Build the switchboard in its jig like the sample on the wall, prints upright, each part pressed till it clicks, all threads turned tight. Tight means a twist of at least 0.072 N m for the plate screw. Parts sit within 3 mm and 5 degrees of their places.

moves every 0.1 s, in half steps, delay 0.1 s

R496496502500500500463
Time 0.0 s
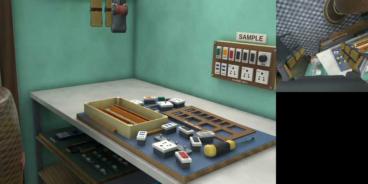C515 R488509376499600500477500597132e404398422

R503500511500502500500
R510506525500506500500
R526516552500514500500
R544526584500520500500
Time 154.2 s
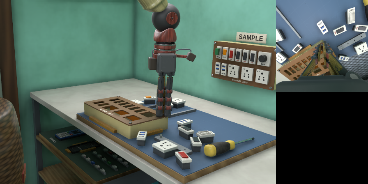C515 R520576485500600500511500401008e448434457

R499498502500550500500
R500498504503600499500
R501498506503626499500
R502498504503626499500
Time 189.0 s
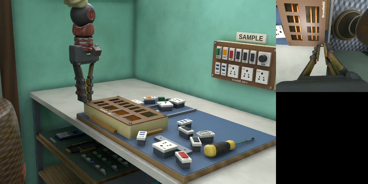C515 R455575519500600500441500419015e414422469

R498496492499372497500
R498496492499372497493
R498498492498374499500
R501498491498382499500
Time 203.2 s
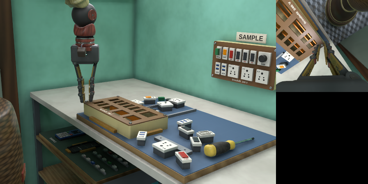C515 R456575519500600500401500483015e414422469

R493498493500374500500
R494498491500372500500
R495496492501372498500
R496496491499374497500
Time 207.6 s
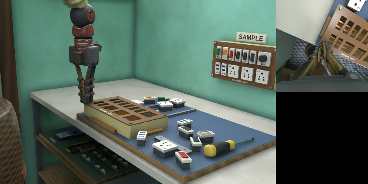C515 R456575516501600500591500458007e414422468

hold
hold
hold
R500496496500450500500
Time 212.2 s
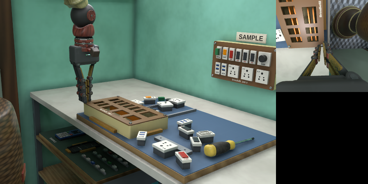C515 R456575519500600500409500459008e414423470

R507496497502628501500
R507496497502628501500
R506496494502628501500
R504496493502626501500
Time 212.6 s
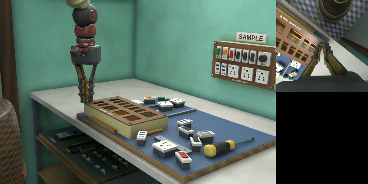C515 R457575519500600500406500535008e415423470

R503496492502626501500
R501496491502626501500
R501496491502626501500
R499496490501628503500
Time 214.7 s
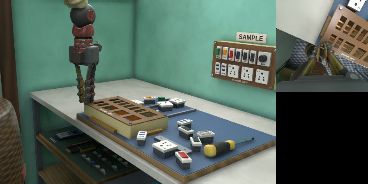C515 R456575516500600500591500458015e414422468

R507496497501382498500
R506496499499380497500
R504496500499380497500
R503496502498380499500
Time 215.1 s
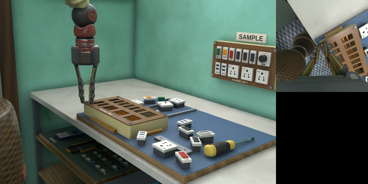C515 R457575516500600501596500527015e415422468

R503496502498380499500
R503496502498380499500
R502498504500380500500
R500498504500380500500
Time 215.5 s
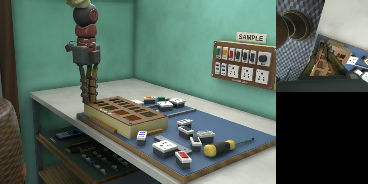C515 R458575517500600500544500590015e415422469

R500496504501380498500
R497496505501380498500
R495496504499380497500
R493498503498380499500
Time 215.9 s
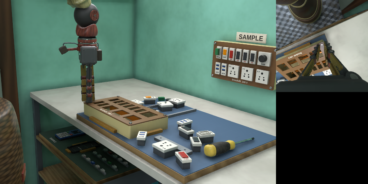C515 R458575518500600501463499593015e415423469

R493496503498380499500
R493496500500382500500
R493496500501380498500
R492496497501380498500
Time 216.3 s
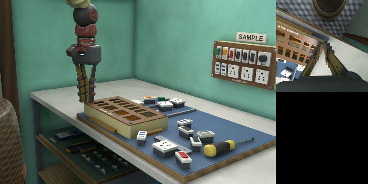C515 R457575519500600500406500535015e415423470

R490496496499380497500
R492498495498380499500
R492498495498380499500
R494498494500380500500
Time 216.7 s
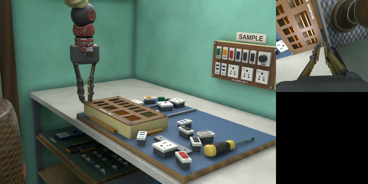C515 R456575519500600500411500453015e414422469

R495496492501382498500
R496496491501382498500
R496496491499380497500
R498496492498388499500
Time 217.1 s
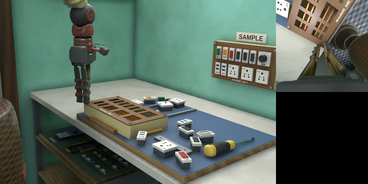C515 R455575518500600501475501403015e414422469

R499498494498426499500
R500500496500470500500
hold
hold
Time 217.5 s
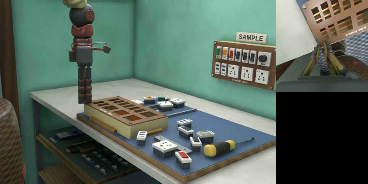C515 R455575517500600500528500404015e414422468

hold
hold
R498498499500500500485
hold
hold
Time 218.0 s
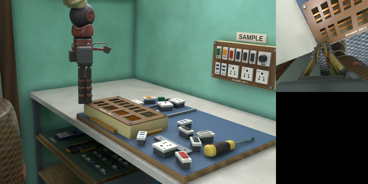C515 R455575517500600500528500404015e414422468

hold
hold
hold
R499498497
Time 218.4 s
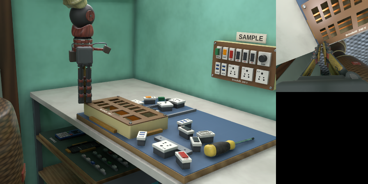C515 R455575517500600500528500404008e414422469

hold
hold
hold
R499498497501504498500
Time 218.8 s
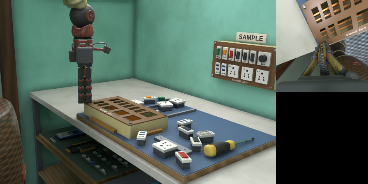C515 R455576517500600500528500404007e414422469

R498498499500530500500
R499498502502560501500
R499498502502576501500
R499498502502576501500
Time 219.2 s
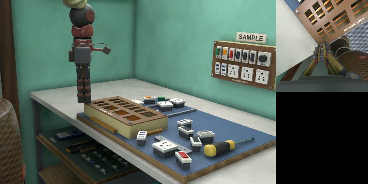C515 R455576518500600500501500400007e414422469

R499498502500558500500
R500498500500540500500
R498498499500528500500
R498498499500526500500
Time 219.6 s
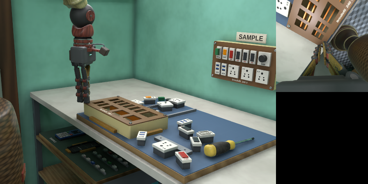C515 R455576518500600500464500407007e414422469

R498498499502526501500
R500498500502530501500
R500498500500546500500
R502498501500564500500
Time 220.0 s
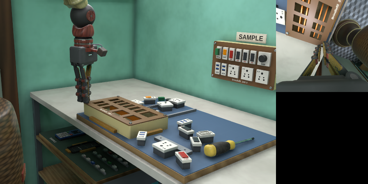C515 R455576519500600500446500416007e414422469

R502498501500576500500
R503498499502580501500
R503498499502580501500
R503498499502578501500
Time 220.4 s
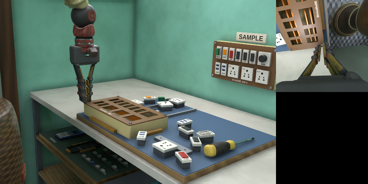C515 R456576519500600500411500454007e414423470

R504498498500578500500
R504498498502580501500
R502498497502580501500
R502498497500578500500
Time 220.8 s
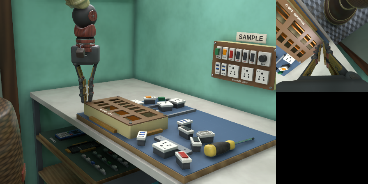C515 R457576520500600500400500508007e415423470

R503498495500578500500
R503498495502580501500
R502498494502580501500
R502498494502578501500
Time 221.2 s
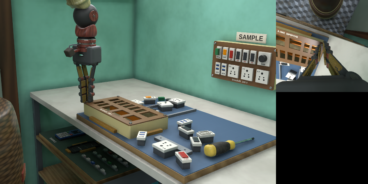C515 R458576519500600500420500559007e415423470

R502498494500578500500
R500498493500580500500
R500498493502580501500
R500498493502576501500
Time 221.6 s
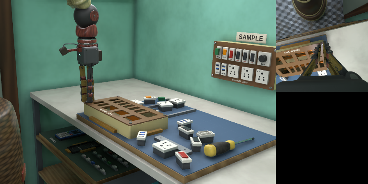C515 R458576518500600500469500595007e416423469

R499498494502558501500
R498498496500540500500
R498496499500488500500
hold
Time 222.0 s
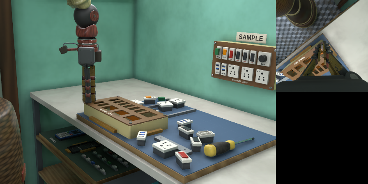C515 R458576518501600500497500600007e416423469

hold
hold
hold
R499496497500518500500
R499496497500536500500
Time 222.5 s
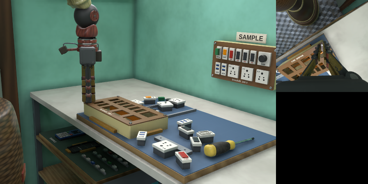C515 R458576518500600500486500599007e416423469

R498496496500546500500
R498496496500548500500
R498498496502548501500
R499498494502546501500
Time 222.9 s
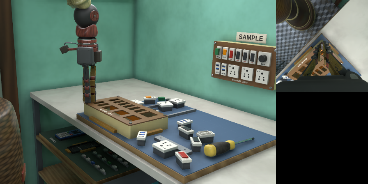C515 R458576518500600500513500599007e416423469

R499498494500530500500
hold
R499498497500502500500
hold
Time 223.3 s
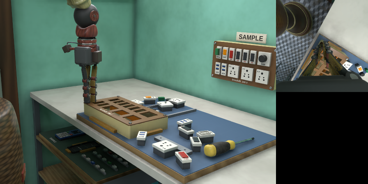C515 R458576517500600500534500594007e416423469

hold
R499498497500500500510
R499498497500500500508
hold
hold
